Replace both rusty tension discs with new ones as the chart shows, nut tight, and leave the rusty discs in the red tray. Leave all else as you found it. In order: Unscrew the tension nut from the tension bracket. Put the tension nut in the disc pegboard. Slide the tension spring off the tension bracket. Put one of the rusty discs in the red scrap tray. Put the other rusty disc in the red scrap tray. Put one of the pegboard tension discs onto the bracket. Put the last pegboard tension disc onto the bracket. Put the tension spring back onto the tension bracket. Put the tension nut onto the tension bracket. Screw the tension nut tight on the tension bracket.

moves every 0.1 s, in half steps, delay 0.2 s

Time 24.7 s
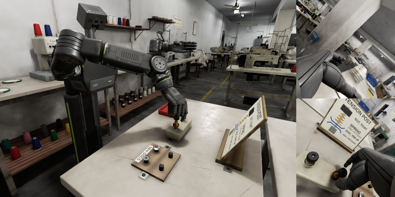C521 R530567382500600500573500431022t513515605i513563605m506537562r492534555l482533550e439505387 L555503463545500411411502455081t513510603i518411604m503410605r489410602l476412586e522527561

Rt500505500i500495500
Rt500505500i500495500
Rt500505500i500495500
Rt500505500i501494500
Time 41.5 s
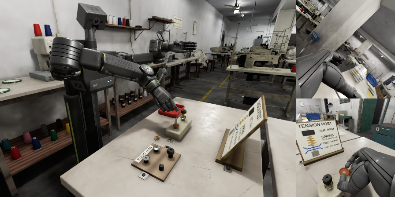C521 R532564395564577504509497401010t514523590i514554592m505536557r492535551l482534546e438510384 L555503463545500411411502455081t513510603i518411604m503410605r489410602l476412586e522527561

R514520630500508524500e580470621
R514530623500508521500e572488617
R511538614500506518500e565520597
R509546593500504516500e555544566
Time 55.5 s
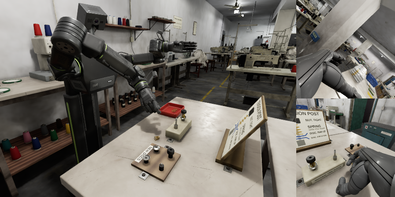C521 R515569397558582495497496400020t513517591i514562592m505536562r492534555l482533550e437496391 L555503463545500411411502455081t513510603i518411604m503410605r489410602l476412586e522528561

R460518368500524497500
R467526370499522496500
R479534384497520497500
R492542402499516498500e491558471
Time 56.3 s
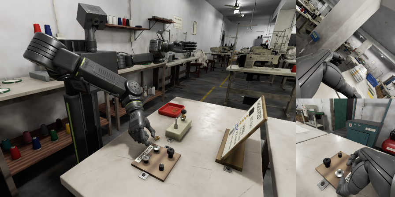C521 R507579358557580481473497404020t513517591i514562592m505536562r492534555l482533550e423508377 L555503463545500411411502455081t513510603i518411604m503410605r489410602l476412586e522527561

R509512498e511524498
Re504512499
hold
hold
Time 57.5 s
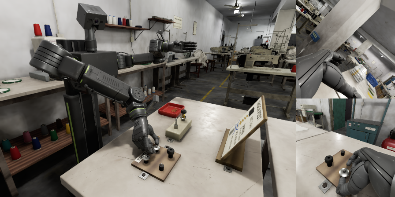C521 R510583356557579480472496404020t513517591i514562592m505536562r492534555l482533550e427514377 L555503463545500411411502455081t513510603i518411604m503410605r489410602l476412586e522527561

Rt501505500i501495500
hold
Ri500495500
Ri500495500
Rt500501499i500495500
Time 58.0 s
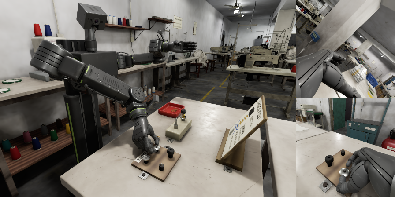C521 R510583356557579480472496404014t514521591i514558592m505536562r492534555l482533550e427514377 L555503463545500411411502455081t513510603i518411604m503410605r489410602l476412586e522527561

Rt500502500i500495500
Rt501503500i501495500
Rt500501499i500498499
Rt500503498i501497498m500500498r500500498l501500498
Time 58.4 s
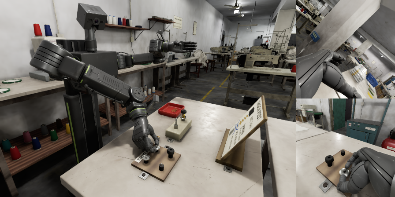C521 R510583356557579480472496404010t514522591i515553592m505536562r492534555l482533550e427514377 L555503463545500411411502455081t513510603i518411604m503410605r489410602l476412586e522527561

Rm500500497
Rt500504499i501495498r500500497
Rm500500497l500500498
hold
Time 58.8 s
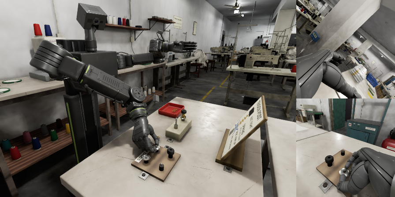C521 R510583356557579480472496404010t515523591i515554592m505536560r492534554l482533549e427514377 L555503463545500411411502455081t513510603i518411604m503410605r489410602l476412586e522527561

Rm500500497r500500498l500500498
hold
hold
R498488501t500504498r499501498l500501499
R498478501
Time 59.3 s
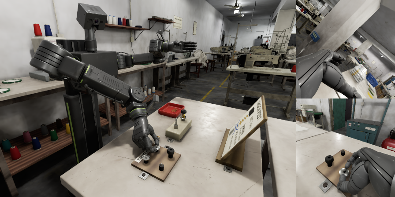C521 R510583356557579480472496404010t515523591i515553592m505537556r492534551l482533546e427514377 L555503463545500411411502455081t513510603i518411604m503410605r489410602l476412586e522527561

R498474501
R498478501
R497484500
hold
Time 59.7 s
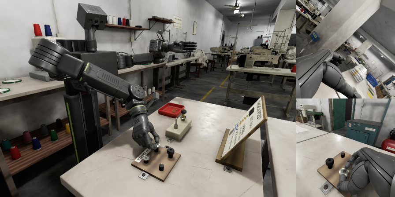C521 R510580356557580480472496404010t515523591i515554592m505536556r491535550l482534545e426512377 L555503463545500411411502455081t513510603i518411604m503410605r489410602l476412586e522527561

hold
hold
R498490501500498500500
R501480504500496500500
R509464516500492500500
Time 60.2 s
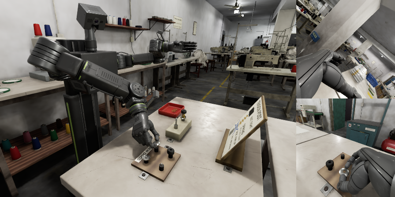C521 R510579356557579480472496404010t515523591i515554592m505536556r491535550l482534545e425512377 L555503463545500411411502455081t513510603i518411604m503410605r489410602l476412586e522527561

R519454528500486500500
R536450548500476500500
R551452565500468500500
R559458578500462500500e519496510
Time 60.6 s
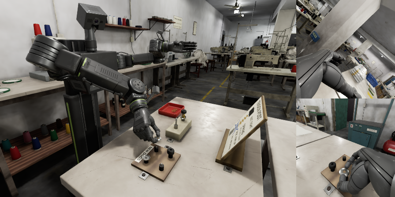C521 R512574358558580483476496403010t515523591i515554592m505536556r491535550l482534545e424509377 L555503463545500411411502455081t513510603i518411604m503410605r489410602l476412586e522527561

R565468584500460500500e529504512
R561480580502466499500
R554488572500470497500
R541496557500480497500
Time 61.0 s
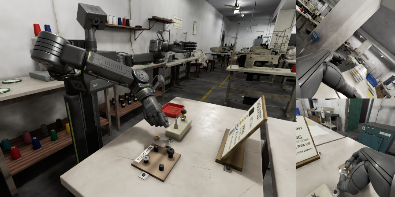C521 R521567370560580495496496400010t515523591i515554592m505536556r491535550l482534545e427507379 L555503463545500411411502455081t513510603i518411604m503410605r489410602l476412586e522527561

R528502542500486500500
R515508524500492500500
R506510510
R501508504
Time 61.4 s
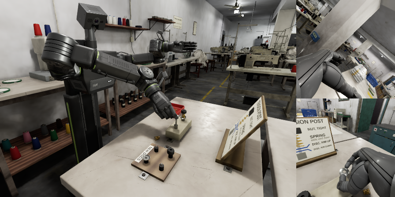C521 R529566381561580503509496401010t515523591i515554592m505536556r491535550l482534545e432508382 L555503463545500411411502455081t513510603i518411604m503410605r489410602l476412586e522527561

hold
hold
R497500500
hold
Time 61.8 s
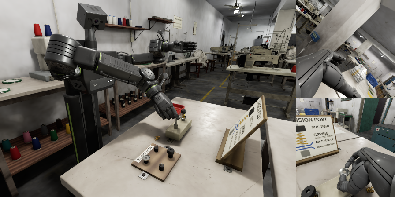C521 R531567383560580504511496401010t515523591i515554592m505536556r491535550l482534545e434509382 L555503463545500411411502455081t513510603i518411604m503410605r489410602l476412586e522527561

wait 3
R497498500
hold
hold
R497504500
R497508500
R497512500
R497510500
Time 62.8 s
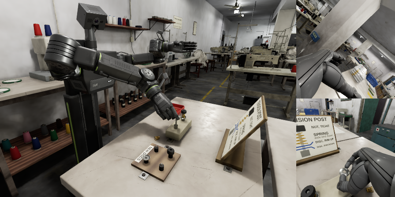C521 R530568382560580504511496401010t515523591i515554592m505536556r491535550l482534545e434509382 L555503463545500411411502455081t513510603i518411604m503410605r489410602l476412586e522527561

hold
R497502500
hold
hold
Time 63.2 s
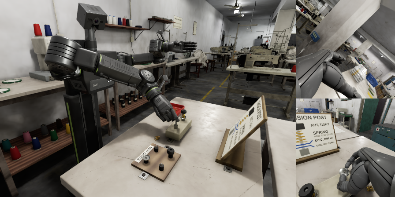C521 R530570382560580504511497401010t515523591i515554592m505536556r491535550l482534545e434510382 L555503463545500411411502455081t513510603i518411604m503410605r489410602l476412586e522527561

R497508500t500506498i501492496m500501499l500500499
R497518500t500507497i502491495m500501498r500501498
R498526501l500500498
R498528501m500500498
R497526500r500501499l500501499
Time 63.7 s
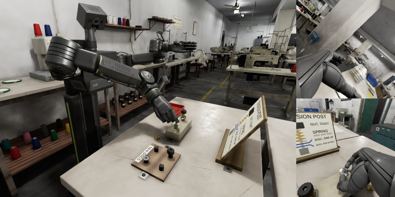C521 R530571382561580504511496401010t515523591i515553592m505537555r491535549l482534545e434511382 L555503463545500411411502455081t513510603i518411604m503410605r489410602l476412586e522527561

R496522501
R496514501
hold
hold
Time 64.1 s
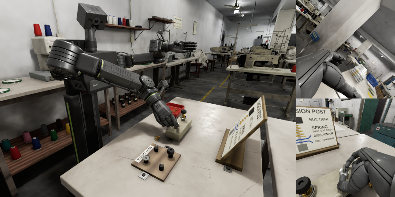C521 R530576382560580504511497401010t515523591i516553592m505537553r491536547l481535543e435513381 L555503463545500411411502455081t513510603i518411604m503410605r489410602l476412586e522527561

hold
Rt500506498i500493497
R498498501500502500500t500502499i500498499
Rt500499500i500501500
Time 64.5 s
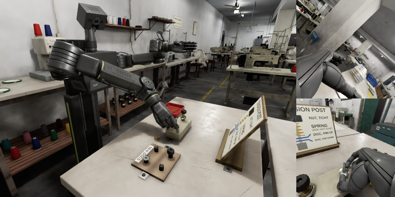C521 R530577382560580504511497401010t515523591i516553592m505537553r491536547l481535543e435514381 L555503463545500411411502455081t513510603i518411604m503410605r489410602l476412586e522527561

R498500501500504497500t500498500
R497500500500504497500t499497500i500502500
R497498500t499495500i499507500m500499503r500499502l500499502
R493492501i499508499m500500505r500499503
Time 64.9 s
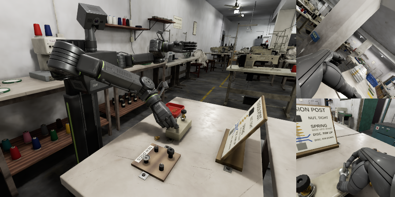C521 R530577382561579503510497401011t515522591i516554592m505537553r491536547l481535543e436514381 L555503463545500411411502455081t513510603i518411604m503410605r489410602l476412586e522527561

R486486499500502500500t500497499i499506499m500499506r500498505l501498504
R475478492m500500505r500500503l500499503
R460472481499504498500m500500504r500501503l500500503
R443474462499508496500i499500500r500500502l500500501e449482478
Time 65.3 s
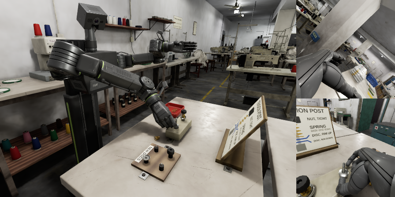C521 R530576382561579503509497400019t514517591i515561591m505537558r492535550l481534545e435514381 L555503463545500411411502455081t513510603i518411604m503410605r489410602l476412586e522527561

R428478444499512496500m500500502l501500501
R419488427500516494500l501500501
R414496416500520494500r500500501
R414504410499520493500r500500501l500500501
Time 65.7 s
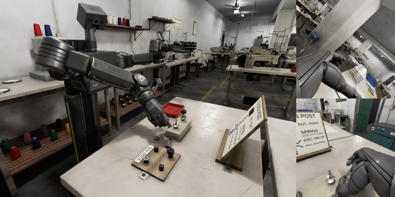C521 R522572377563578500505496400020t514517590i514562591m505537562r492535554l482534548e427511378 L555503463545500411411502455081t513510603i518411604m503410605r489410602l476412586e522527561

R416508406499522493500e417534468
R423516405499520493500r500499501e421540473
R432522408500520494500e435540480
R451530418499516496500e456540485
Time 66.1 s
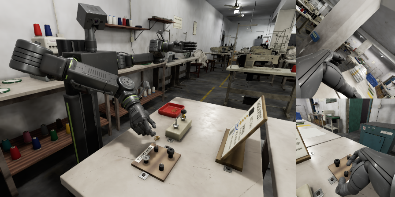C521 R508572362565575492493496400020t514517590i514562591m505536562r492535555l482534549e412513372 L555503463545500411411502455081t513510603i518411604m503410605r489410602l476412586e522527561

R471534435500512497500e478542490
R495536457499508498500
R512534477
R518526490
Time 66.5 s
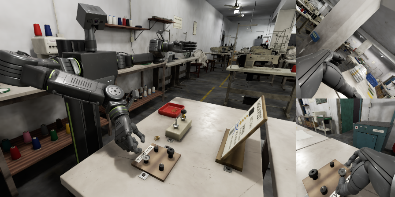C521 R499576347566573486484496401020t514517590i514562591m505536562r492534555l482534549e403520369 L554503463545500411411502455081t513510603i518411604m503410605r489410602l476412586e522527561

R515518495
R509510498
hold
hold
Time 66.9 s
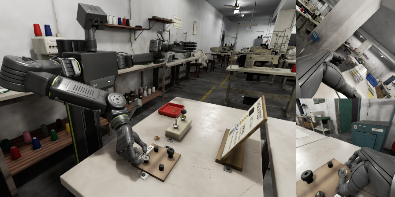C521 R501582344566573485482496402020t514517590i514562591m505536562r492534555l482534549e406524369 L555503463545500411411502455081t513510603i518411604m503410605r489410602l476412586e522528561

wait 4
R500498503
hold
hold
hold
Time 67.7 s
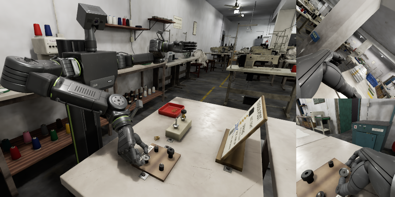C521 R501582344566573485482496402020t514517590i514562591m505536562r492534555l482534549e407524369 L555503463545500411411502455081t513510603i518411604m503410605r489410602l476412586e522528561

Rt500503500i500497500l501499501
Rt500505500i500495500
hold
Ri500495500
Rt500502500i500495500
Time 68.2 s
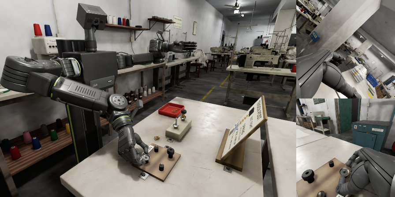C521 R502582344566573485482496402017t514519590i514560591m505536562r492534555l482533550e407524369 L555503463545500411411502455081t513510603i518411604m503410605r489410602l476412586e522528561

Ri501495500
Rt501502500i501495500
Rt501500500i500499500
Rt500502499i500498499m500500499r500500499l500500499
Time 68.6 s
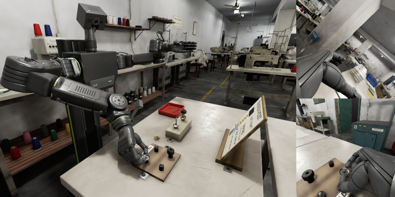C521 R502582344566573485482496402011t514522590i515554592m505536562r492534555l482533550e407524369 L555503463545500411411502455081t513510603i518411604m503410605r489410602l476412586e522528561

Ri500497498m500500497r500500497l500500498
Rt500504499i501496498
Rm500500497l500500498
Rm500500497r500500498l500500498
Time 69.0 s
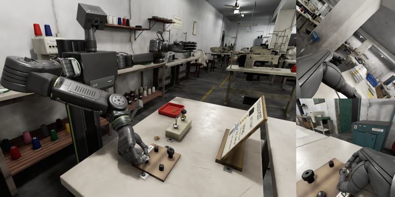C521 R502582344566573485482496402010t514522591i515554592m505536561r492534554l482533549e407524369 L555503463545500411411502455081t513510603i518411604m503410605r489410602l476412586e522528561

Rr500500498
Rm500500498l501501498
hold
hold
R498490501m500501499r500501499l500501499
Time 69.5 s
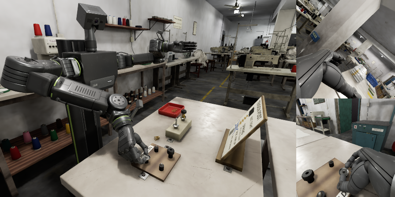C521 R502582344566573485482496402010t514523591i515554592m505536557r492534551l482533546e407524369 L555503463545500411411502455081t513510603i518411604m503410605r489410602l476412586e522528561

R498482501
R498476501t500502499
R498478501i500496499
R498484501m500500501l500499501
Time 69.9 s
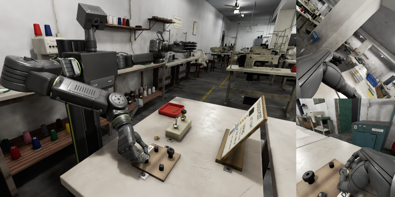C521 R502581344566573485482496402010t514523591i515554592m505537556r492534550l482534545e407523369 L555503463545500411411502455081t513510603i518411604m503410605r489410602l476412586e522528561

hold
Rr500500501
hold
hold
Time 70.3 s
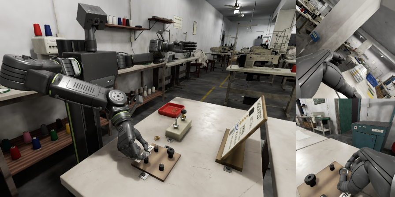C521 R502578344566573485482496402010t514523591i515553592m505537557r492534551l482533546e406522369 L555503463545500411411502455081t513510603i518411604m503410605r489410602l476412586e522528561

R498488504
R501478507500498500500
R510460518500494500500
R523448533500490500500
R540444555499486498500
R555448576500482500500
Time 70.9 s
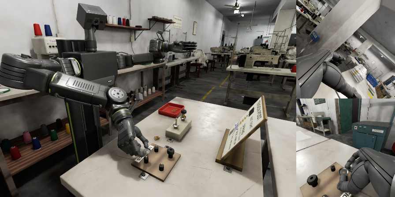C521 R502575345566573485483496402010t514523591i515553592m505537557r492534551l482533546e406521369 L555503463545500411411502455081t513510603i518411604m503410605r489410602l476412586e522528561

R566456591500480500500e554470517
R571466600500476500500e562472520
R572476602500476500500e568478523
R572484602502476499500e570486526
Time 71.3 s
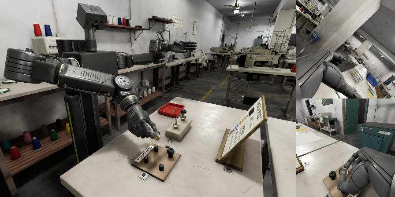C521 R511567356568573492492496400010t514523591i515553592m505537557r492534551l482533546e411517371 L555503463545500411411502455081t513510603i518411604m503410605r489410602l476412586e522527561

R565492594502480499500
R559500584500482500500
R545506564500488500500
R531512545500492500500
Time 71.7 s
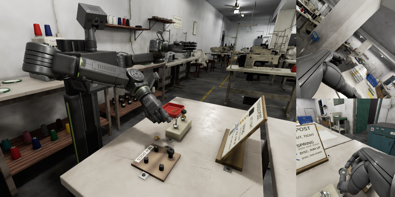C521 R523564373568573501505496400010t514523591i515553592m505537557r492534551l482533546e422514375 L555503463545500411411502455081t513510603i518411604m503410605r489410602l476412586e522527561

R515514527
R506514513
R501510504500498497500
R498506501
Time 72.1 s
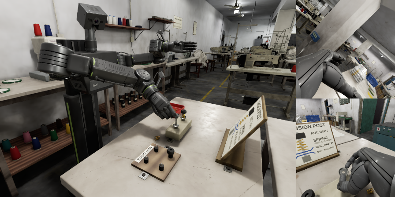C521 R530566382568573505511496401010t514523591i515553592m505537557r492534551l482533546e429515378 L555503463545500411411502455081t513510603i518411604m503410605r489410602l476412586e522527561

hold
R497500500500500500500
hold
hold
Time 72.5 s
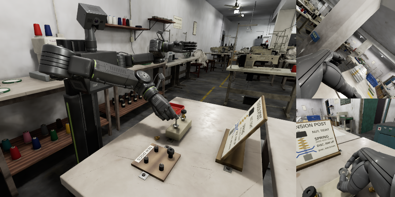C521 R530567383568573505512496401010t514523591i515553592m505537557r492534551l482533546e430516378 L555503463545500411411502455081t513510603i518411604m503410605r489410602l476412586e522527561

R497500500
R497504500
R497508500
R497508500
R497506500
hold
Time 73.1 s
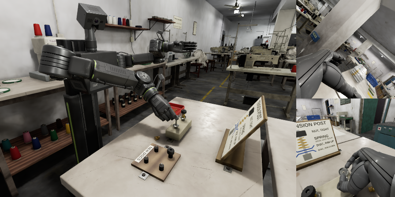C521 R530568382568573505512496401010t514523591i515553592m505537557r492534551l482533546e430516378 L555503463545500411411502455081t513510603i518411604m503410605r489410602l476412586e522527561

hold
hold
R498508501
R498518501i501496498
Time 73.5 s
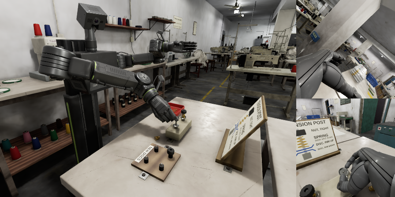C521 R530569382568573505512496401010t514523591i515553592m505537557r492534551l482533546e430517377 L555503463545500411411502455081t513510603i518411604m503410605r489410602l476412586e522527561

R498524501
R498526501r500500499
R498524501t499503498
R498520501
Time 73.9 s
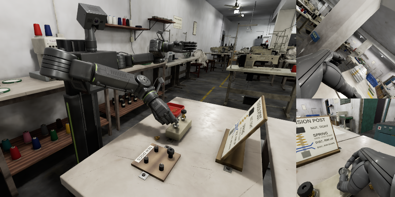C521 R530572382568573505512496401010t514523591i515553592m505537557r492534551l482533546e431518377 L555503463545500411411502455081t513510603i518411604m503410605r489410602l476412586e522527561

R497514500
hold
hold
hold
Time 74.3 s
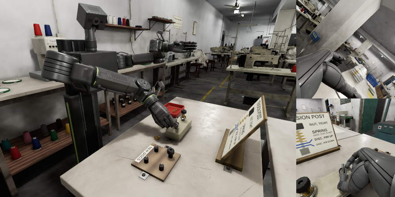C521 R530575382568573505512496401010t514523591i515554592m505537557r492534550l482533546e431520377 L555503463545500411411502455081t513510603i518411604m503410605r489410602l476412586e522527561

hold
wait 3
Rt500501499i500497498
R498498501501502502500t500501500i500499500
R498498501503502500500t500499500i500501500
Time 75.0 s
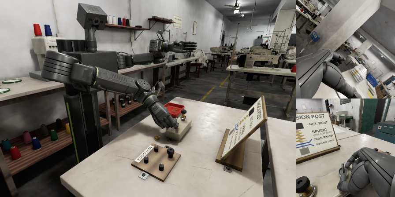C521 R530575382568573505512496401010t514523591i515554592m505537557r492534550l482533546e431520377 L555503463545500411411502455081t513510603i518411604m503410605r489410602l476412586e522527561

R498498501503504500500t499498500i500502500
Rt500497500i500503500
R496498501503502500500t499493500i499508500m500500502r500500502l500500501
R493494501t500496500m500499504l500499502
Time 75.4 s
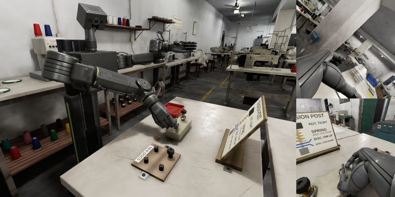C521 R530575382568573505510497401011t514522591i515555592m505537557r492534550l482533546e431520378 L555503463545500411411502455081t513510603i518411604m503410605r489410602l476412586e522527561

R490490501t500497500i499504499m500499504l500499503
R483482499m500500503r500500502
R477478498m500500502
R475474498r500500502l501500501
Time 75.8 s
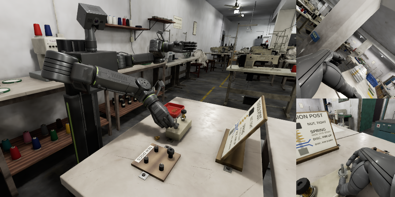C521 R529575383568573505510498400020t513517591i514562592m505536560r492534552l482533548e431520377 L555503463545500411411502455081t513510603i518411604m503410605r489410602l476412586e522527561

R476476500m500500501
R483482499r500500502
hold
R496496501
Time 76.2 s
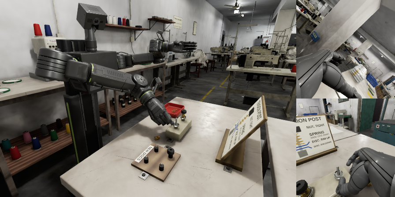C521 R526571382568573505510498400020t513517591i514561591m505537562r492534554l482532550e427518376 L555503463545500411411502455081t513510603i518411604m503410605r489410602l476412586e522527561

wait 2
Ri500501502
Rt501496506i499507508
Rt501486513i499517513
Rt500477512i499522510
